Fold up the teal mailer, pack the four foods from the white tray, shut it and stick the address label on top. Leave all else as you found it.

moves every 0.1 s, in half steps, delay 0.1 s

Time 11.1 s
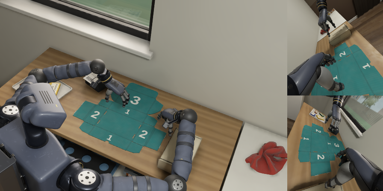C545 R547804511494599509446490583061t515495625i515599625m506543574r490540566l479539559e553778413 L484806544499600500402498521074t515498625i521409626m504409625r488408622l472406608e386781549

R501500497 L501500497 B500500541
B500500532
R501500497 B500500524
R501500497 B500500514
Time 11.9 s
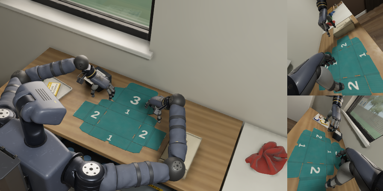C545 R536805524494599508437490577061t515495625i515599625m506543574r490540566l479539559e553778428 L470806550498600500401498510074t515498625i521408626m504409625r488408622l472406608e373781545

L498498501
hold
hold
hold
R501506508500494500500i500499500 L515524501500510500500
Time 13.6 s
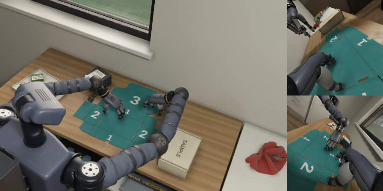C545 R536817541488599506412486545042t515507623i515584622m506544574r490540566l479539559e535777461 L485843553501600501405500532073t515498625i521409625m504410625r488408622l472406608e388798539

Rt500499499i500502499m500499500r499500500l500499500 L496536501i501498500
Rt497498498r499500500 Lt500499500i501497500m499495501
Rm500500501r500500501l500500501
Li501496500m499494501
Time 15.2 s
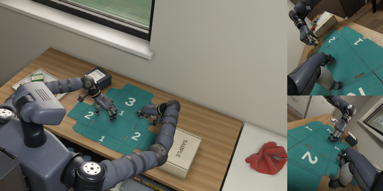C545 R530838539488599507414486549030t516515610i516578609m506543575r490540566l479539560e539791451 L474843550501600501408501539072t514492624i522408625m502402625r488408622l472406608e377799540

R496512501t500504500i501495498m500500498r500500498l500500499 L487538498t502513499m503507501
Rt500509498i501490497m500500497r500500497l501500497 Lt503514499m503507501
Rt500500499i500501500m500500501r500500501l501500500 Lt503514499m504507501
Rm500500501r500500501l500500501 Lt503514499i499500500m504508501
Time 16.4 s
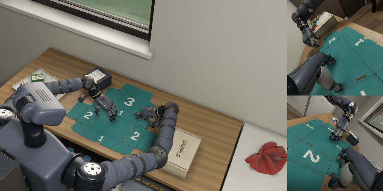C545 R529840539488599508414486550027t516517606i516577608m506543574r490540566l479539559e538792451 L474843550501600501408501540073t515498624i521409625m505410625r488408622l472406608e377799540

L486528502
L488516502498498507500t504511498i501499500m500501502
R499502503 L485512499500500506500t502504499m500501502
R498502501 L482514496500504506500t498493501i500501500
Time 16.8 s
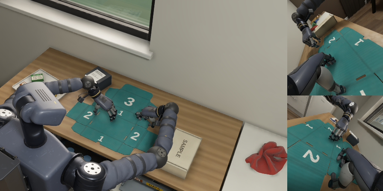C545 R529840539488599507414486550027t516517606i516577608m506543574r490540566l479539559e538792451 L473843550501600501408501539086t518508623i521407626m505407626r488408622l472406608e376799540

R499502498 L483514493t497491502m500504501
R499500496 L485514494500504506500m501506501
L488516496
R497502499 L493520498m502507500
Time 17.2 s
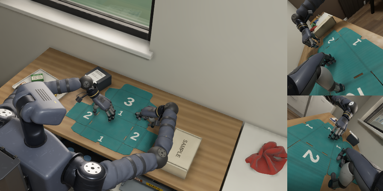C545 R528840538488599507414486550027t516517606i516577608m506543574r490540566l479539559e539792450 L471843549501600501409501541078t515499624i521408625m502405626r488408622l472406608e374799540

L496528499498498507500
L497536499498496507500m502504500
L496538499t500489500i500505500
Lt501479500i500509500m501503500
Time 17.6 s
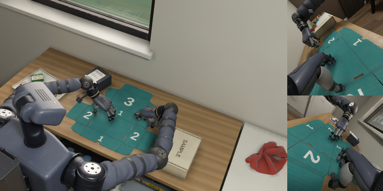C545 R528840538488599508414486550027t516517606i516577608m506543574r490540566l479539559e539792450 L472843549502600501408501540079t515502624i521409625m503408625r488408622l472406608e375799539

Lt501477500i500510500m501504500
Lt501481501i500508501
L494538500500500506500t501488501i500505501
Lt501492501i500504501m500503501
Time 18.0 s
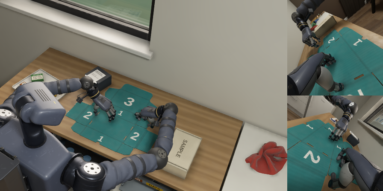C545 R528840538488599508414486550027t516517606i516577608m506543574r490540566l479539559e539792450 L472843549501600501408500540074t515497624i521409625m504408624r488408622l472406608e375799539

R503504503 L494538500t501495501i500503501m500502501
R505506503 Lt501496501m500501501
Lt501497500i500501500
Lt501498500
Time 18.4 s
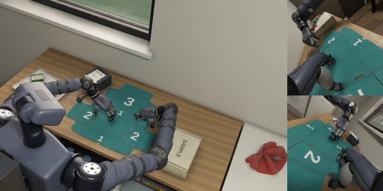C545 R528840538488599508414486550027t516517606i516577608m506543574r490540566l479539559e539793450 L472843549501600501408501540073t515498625i521409626m504409625r488408622l472406608e375799539

hold
hold
R514524518498496501500 Lt501498500
R525544532498492501500 Lt501499500
R518544528 Li500499500m500499500
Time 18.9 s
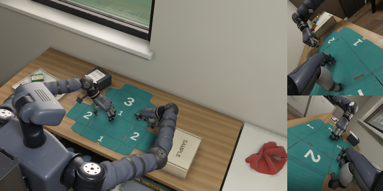C545 R530843539488599507413486548027t516517606i516577608m506543574r490540566l479539559e534792456 L472843549501600501408501540074t514498624i521409625m504409625r488408622l472406608e375799539

R505528515500496500500 Lm500499501
R496514508
R489506510
R487504513
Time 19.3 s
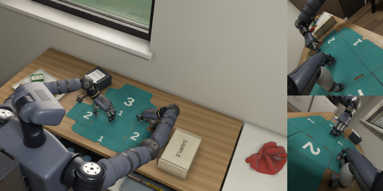C545 R530847542488599507412486546027t516517606i516577608m506543574r490540566l479539559e530792460 L472843549501600501408501540074t514498624i521409625m504409624r488408622l472406608e375799539

R485504513
R489504510
Rt500501500
hold
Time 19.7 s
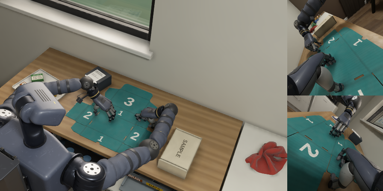C545 R529847543488599507412486546030t516515607i516577608m506543574r490540566l479539559e530792460 L472843549501600501408501540074t514499624i521410625m504410624r488408622l472406608e375799539

hold
R492496509t500503499
R490484509
R487468511
R479456513t500504498
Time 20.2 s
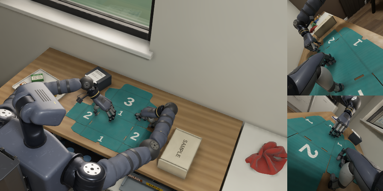C545 R528845543488599507412487546030t516515608i516577608m506543574r490540566l479539559e532791460 L472843549501600501408501540074t515499624i521410625m504410624r488408622l472406608e375799539

R466454519
R454458526t500505497
R445470531e495484510
R439486533499500503500t499502499i500499499
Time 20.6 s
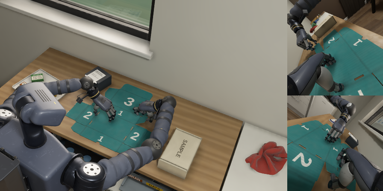C545 R523834546488599507412486546027t516518606i516577608m506543574r490540566l479539559e532787460 L472843549501600501408501540074t514499624i521410625m504410624r488408622l472406608e375799539

R440512536499506503500t500502500i501496499l500500499
R447532538498514501500t500503500i501494498m500500497r500500498l500501498
R457550535498526501500i501494499r500500497l501500498
R464556531499534503500t500502500i501495499m500500497r500500497l501500498
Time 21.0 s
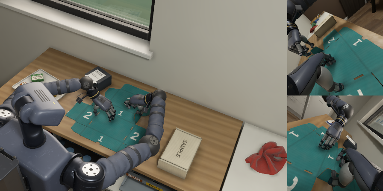C545 R511835553489599507416487552020t516523605i517572606m506544572r490540565l478539558e530790462 L472843549501600501408501540074t514497624i521409625m504409624r488408622l472406608e375799539

R474552523501534502500t500501500i500498500m500500498r500501498l500500498
R484552516501530502500t501502500i500498500
R493532511t500502500i500497500m500500499r500501499
R502502506500500500500t500496502i499504502m500500505r500500502l500500503
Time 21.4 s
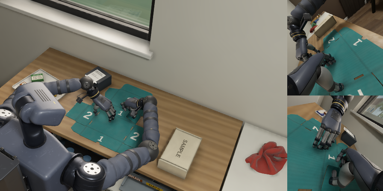C545 R505845556490599509430486570015t517525605i517568606m506544570r490541562l478539556e530796459 L472843549501600501408501540074t514498624i521409625m504409624r488408622l472406608e375799539

R506472500502486499500t500495502m500500505
R513454494500476500500t500493502i499505501l500500502
R532440481498468501500t500493501i500504500r500500502l501500501
R549432469498466501500t500497500i500504500
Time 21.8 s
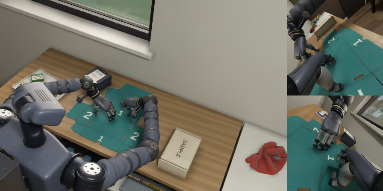C545 R507837555490599509422486561024t516519607i517573608m506544574r490541564l478539559e530791461 L472843549501600501408501540074t514498624i521409625m504409624r488408622l472406608e375799539

R550442460500474500500t500498499e527464487
R539460458t499500499r500499501e538478469
R513480458497512499500
R490494457496534499500
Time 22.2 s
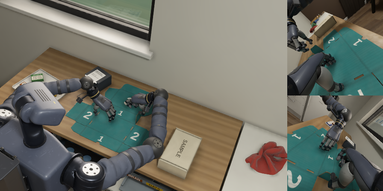C545 R516825546489599508414486550028t516517607i517576608m506544574r490540566l479539559e538786454 L472843549501600501408501540074t515498624i521409625m504409624r488408622l472406608e375799539

R478502452496552499500
R474502447497564499500
R471502444497568499500
R467502444498566501500
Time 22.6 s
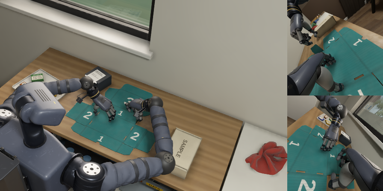C545 R511825534494599509440489580028t516517607i517576608m506544574r490540566l479539559e549787434 L472843549501600501408501540074t514498624i521409625m504409624r488408622l472406608e375799539

R465504446499566503500
R460508450499566503500
R453512454498568501500
R438518457498570501500
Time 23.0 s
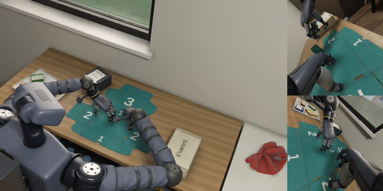C545 R503825522499599510484489598028t516517607i517576608m506544574r490540566l479539559e551787427 L472843549501600501408501540074t514498624i521409625m504409624r488408622l472406608e375799539

R424526460498572501500
R415530465500566500500
R411534472500556500500
R407540486500536500500
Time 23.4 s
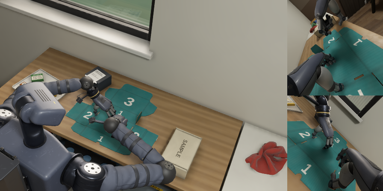C545 R487830513503599511532489594028t516517607i517576608m506544574r490540566l479539559e542799441 L472843549501600501408501540074t514498624i521409625m504409624r488408622l472406608e375799539

R405548498498516501500
R408552507
R418554514
R446540514
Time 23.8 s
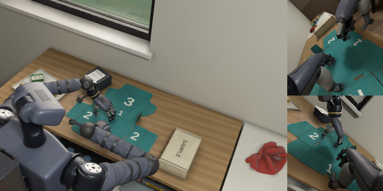C545 R467840512504599510543489590028t516517607i517576608m506544574r490540566l479539559e526809454 L472843549501600501408501540074t514498624i521409625m504409624r488408622l472406608e375799539

R477518508
hold
R503502503500500500500
hold
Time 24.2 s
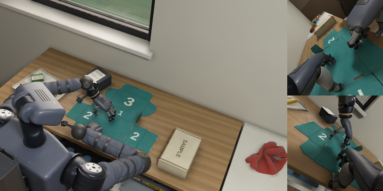C545 R462843513504599510543489590028t516517607i517576608m506544574r490540566l479539559e523811456 L472843549501600501408501540074t514498624i521409625m504409624r488408622l472406608e375799539

R502504506
R502516506
R502532506e501506496
R504532505e501504496
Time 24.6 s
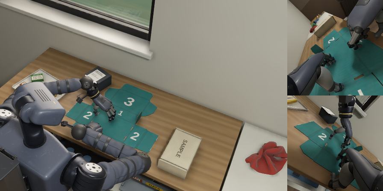C545 R462845513505599510543489590028t516517607i517576608m506544574r490540566l479539559e523811455 L472843549501600501408501540074t514498624i521409625m504409624r488408622l472406608e375799539

R505518509
R506508513
R508506518t501500500
R512504523
